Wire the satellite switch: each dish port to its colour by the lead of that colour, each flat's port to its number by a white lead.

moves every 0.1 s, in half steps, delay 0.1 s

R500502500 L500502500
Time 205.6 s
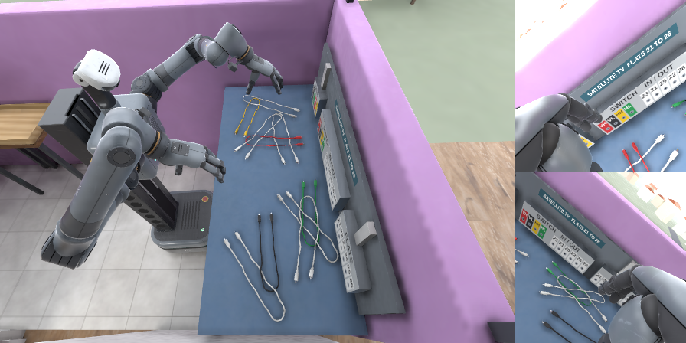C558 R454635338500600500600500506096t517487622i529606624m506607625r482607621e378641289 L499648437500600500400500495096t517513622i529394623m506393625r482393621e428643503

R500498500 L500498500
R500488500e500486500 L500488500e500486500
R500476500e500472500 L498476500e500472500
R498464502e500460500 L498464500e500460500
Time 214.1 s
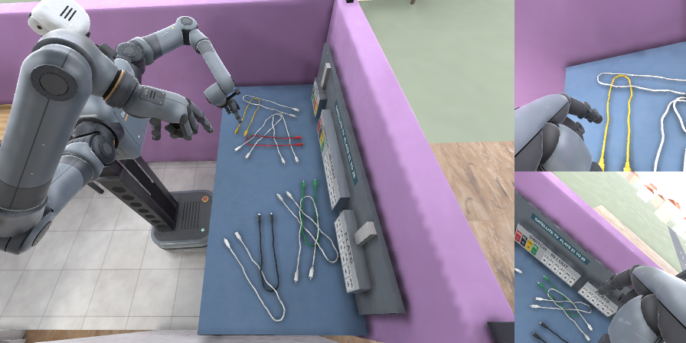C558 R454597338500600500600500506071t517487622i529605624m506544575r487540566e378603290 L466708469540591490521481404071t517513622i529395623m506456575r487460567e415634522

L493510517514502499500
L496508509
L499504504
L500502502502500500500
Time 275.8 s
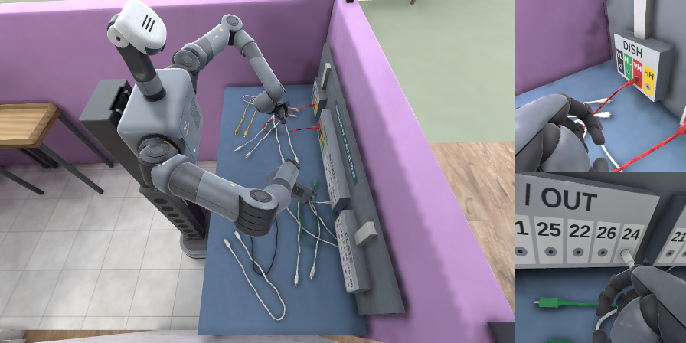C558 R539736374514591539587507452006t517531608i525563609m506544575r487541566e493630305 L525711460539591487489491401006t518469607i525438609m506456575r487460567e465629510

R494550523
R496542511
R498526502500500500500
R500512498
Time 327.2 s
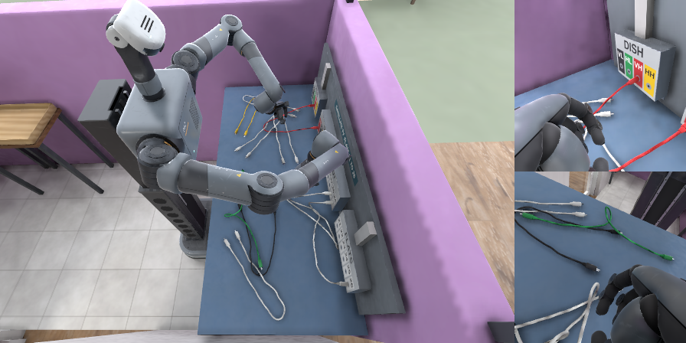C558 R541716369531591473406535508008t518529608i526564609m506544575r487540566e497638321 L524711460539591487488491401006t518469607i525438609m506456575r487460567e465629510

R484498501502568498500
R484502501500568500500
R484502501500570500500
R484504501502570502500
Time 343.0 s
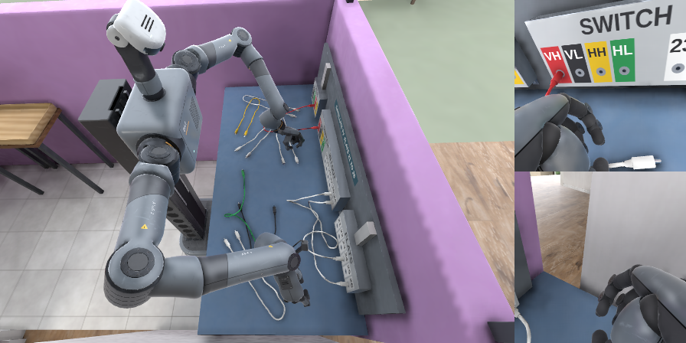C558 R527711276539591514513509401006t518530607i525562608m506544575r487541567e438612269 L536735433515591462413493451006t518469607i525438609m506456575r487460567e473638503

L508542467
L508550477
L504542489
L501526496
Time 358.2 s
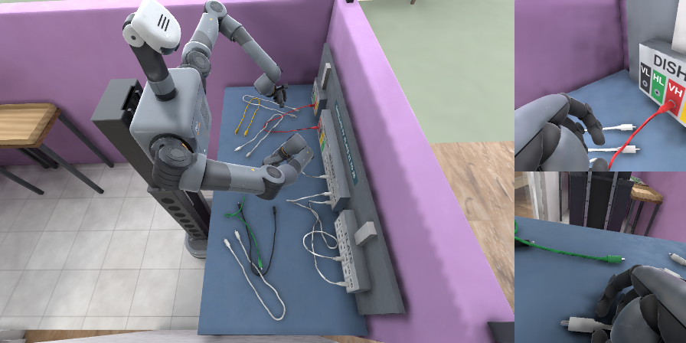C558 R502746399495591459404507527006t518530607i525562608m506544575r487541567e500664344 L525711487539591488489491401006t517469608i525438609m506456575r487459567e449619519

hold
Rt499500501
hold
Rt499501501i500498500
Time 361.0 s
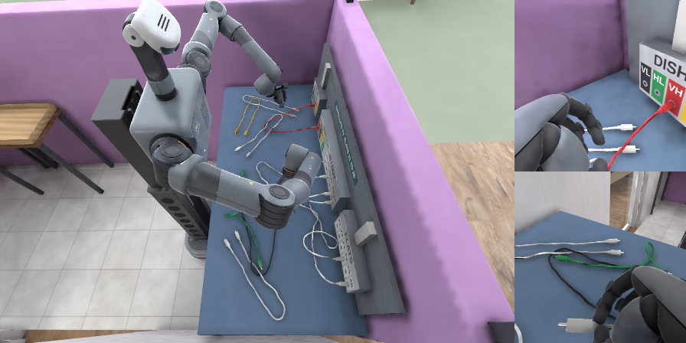C558 R521722347537582456408525469000t517536607i524552609m506545563r486543557e504636311 L525711487539591488489491401006t517469608i525438609m506456575r487459567e449619519

R537494391509464498500
R538496393512464502500t502514493i499486491
R538500393515462507500t501511495i499489493
R540502395517462509500t501508496i499492495
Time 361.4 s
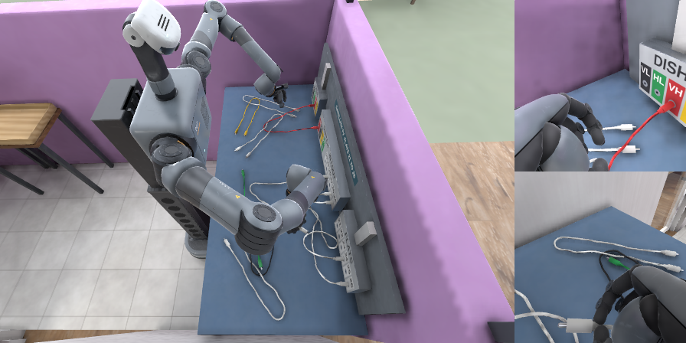C558 R529721324547584474420529447000t517536608i524551609m506545563r486543557e494626294 L525711487539591488489491401006t517469608i525438609m506456575r487459567e449619519

R542504394514462511500
R544508394514460511500
R548514397513460508500t502510495i499490493
R550520404511462506500t502512494i499489492e468492478
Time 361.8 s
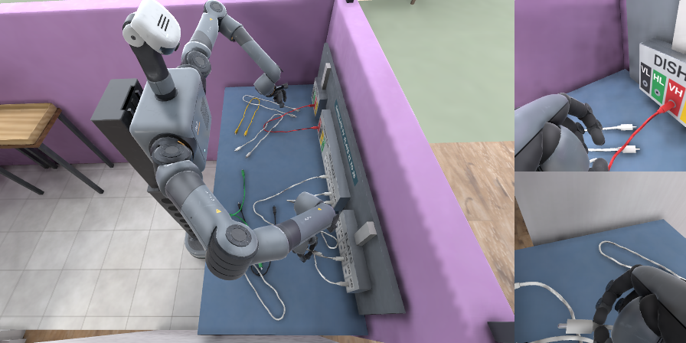C558 R539722302545589497436530430000t517535608i524552609m506545563r486543557e481622281 L525711487539591488489491401006t517469608i525438609m506456575r487459567e449619519

R546526429506474503500t502514493i499487491
R538528458502488500500t503515493i499486491
R521520484t503516491i499485489
R509508498500498498500t503515492i499486490
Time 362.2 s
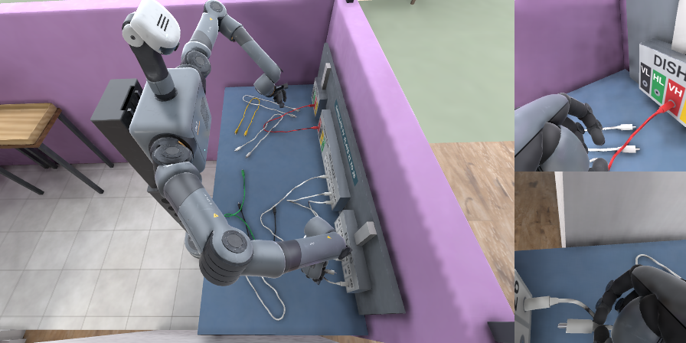C558 R548728289542590508447532422000t517536608i524551609m506545563r486543557e478623279 L525711487539591488489491401006t517469608i525438609m506456575r487459567e449619519

Rt502513493i499487491
Rt501509496i499491495
Rt501508496i499492495
hold
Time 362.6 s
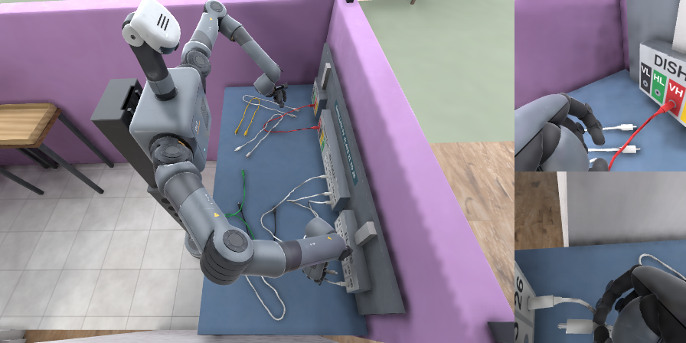C558 R548728290543590508447532421000t517535608i524551610m506545563r486543557e478623279 L524711487539591488489491401006t517469608i525438609m506456575r487459567e449619519

hold
R516500503500490502500
R538496505499474504500
R538502503500476502500
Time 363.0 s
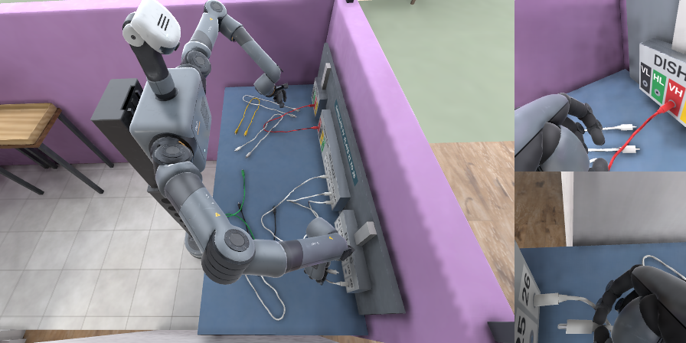C558 R551728290542590510452532418000t517535608i524551610m506545563r486543557e479623280 L525711487539591488489491401006t517469608i525438609m506456575r487459567e449619519

R520514502
R504516499500498500500
R500510500
R500506500
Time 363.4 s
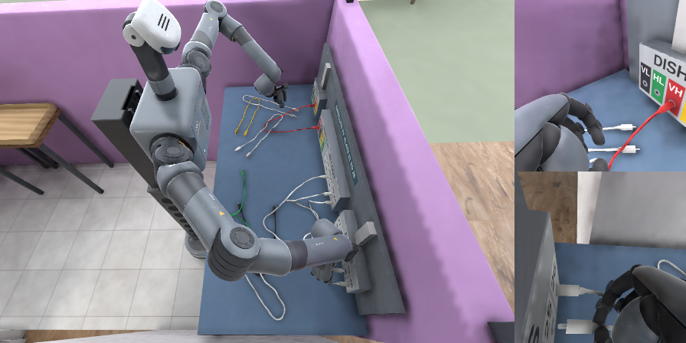C558 R555730290540591514458531415000t517535608i524551610m506545563r486543557e481625281 L525711487539591488489491401006t517469608i525438609m506456575r487459567e449619519

hold
hold
R502498500
R504496501
R506496499
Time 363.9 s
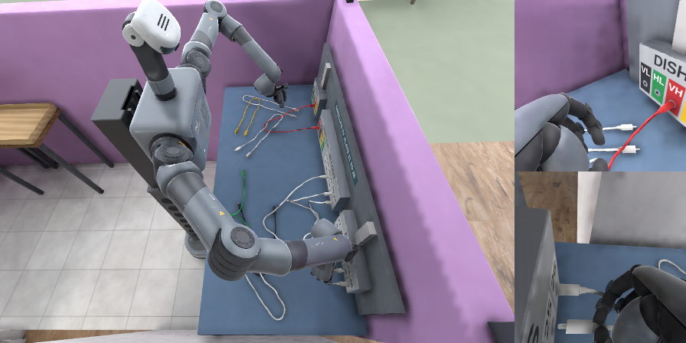C558 R555730290540591514458531415000t517535608i524551610m506545563r486543557e481625281 L525711487539591488489491401006t517469608i525438609m506456575r487459567e449619519

R508500499
R510502500
R512502500
R514500499t502509496
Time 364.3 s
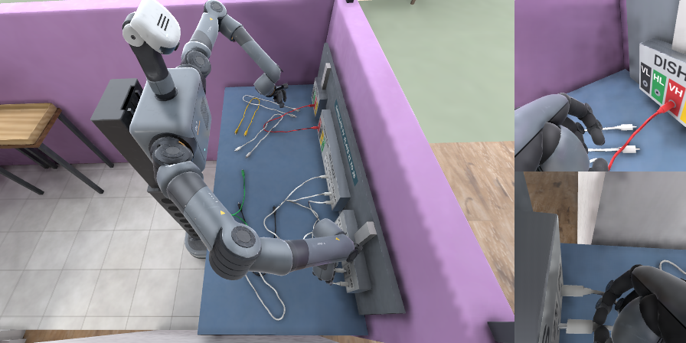C558 R556729290540591514458531415000t516535608i524551610m506545563r486543557e482626282 L525711487539591488489491401006t517469608i525438609m506456575r487459567e449619519

R515500497t503510496i499490494
R515502497t503512495i499489493
R514502501t504513494i499487492
R513500505t504514492i499486490
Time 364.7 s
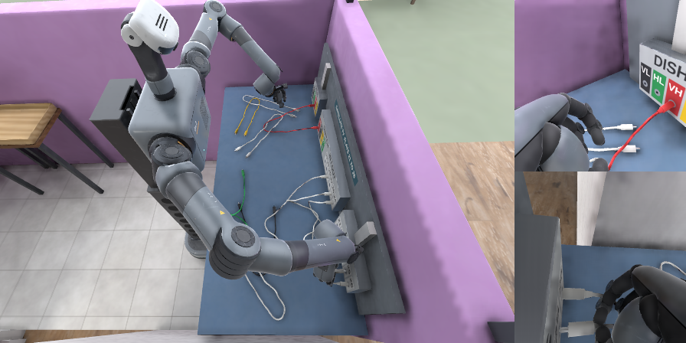C558 R557729289540591513458531415000t515537608i524552609m506545563r486543557e482626282 L524711487539591488489491401006t517469608i525438609m506456575r487459567e449619519

Rt505515492i499484489 L502504502
hold
hold
Ri499486490 L502504500
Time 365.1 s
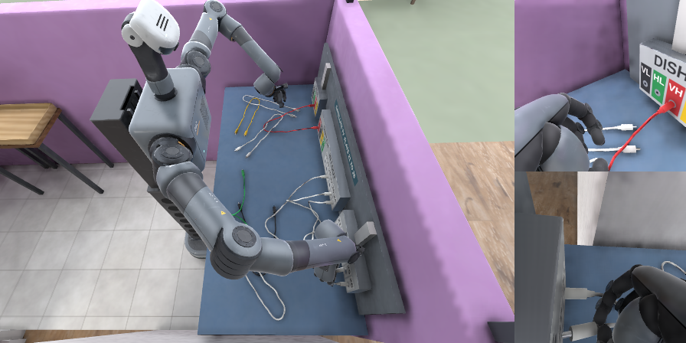C558 R558729290540591514458531415000t514538607i524551609m506545563r486543557e483626282 L524711487539591488489491401006t517469608i525438609m506456575r487459567e449619519

Rt506511494i499488491m500500501 L502502498
R500502498
R492502499t507512494i499487490r500500501
R484502497
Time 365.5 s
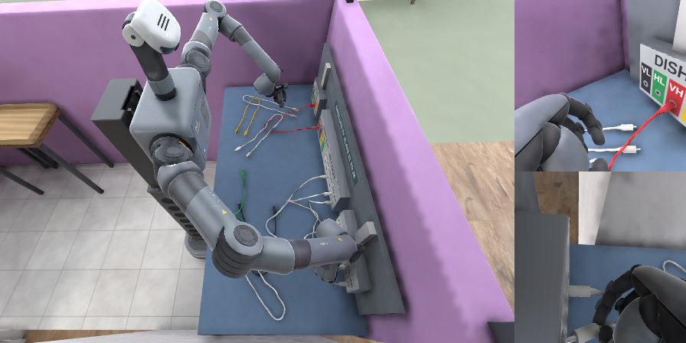C558 R558729290540591514458531415000t513538607i524550609m506545564r486543557e483626283 L524711488539591488489491401006t517469608i525438609m506456575r487459567e449619519

R482502499t506509496i499490493m500500499r500501500 L502504498
R484502499t505505498i499493496r500500499
Rt505503499i500495497m500499501r500499501
Rm500499503r500499502
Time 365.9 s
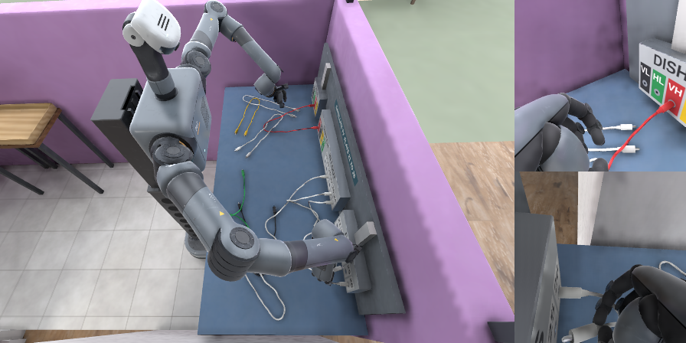C558 R555729290540591514458531415000t513538607i524551610m506545563r486543557e481625281 L525711487539591488489491401006t517469608i525438609m506456575r487459567e449619519

Rm500499503r500499503
R502502502 L498502502
hold
Rt504506497i500494496m500500501
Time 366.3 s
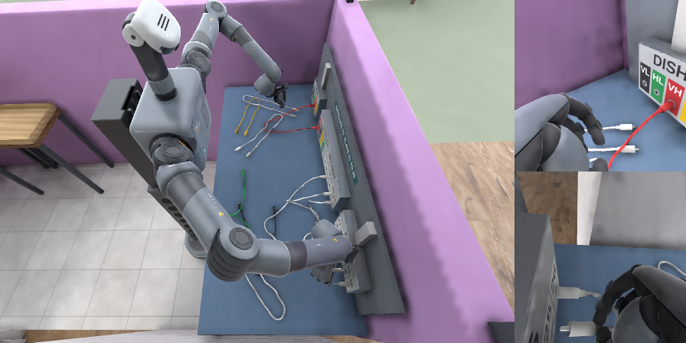C558 R555729290540591514458531415000t514536608i524551610m506544566r487542560e481625281 L525711487539591488489491401006t517469608i525438609m506456575r487459567e449619519

hold
R502504498504498503500t504508497i500493495m500500499r500500499
R505512495510496512500
R507516493512496514500t504509496i499492494m500501498r500501498
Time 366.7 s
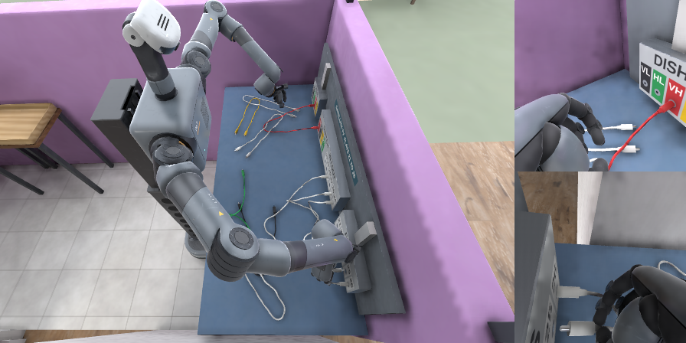C558 R555729290539591515458532415000t514536608i524551610m506544567r487542560e481625281 L525711487539591488489491401006t517469608i525438609m506456575r487459567e449619519

R511510496
R511504498t504508496m500501498r500501498
R510502502t504505498i500495497m500499500r500499500
R508500501m500499502r500499502
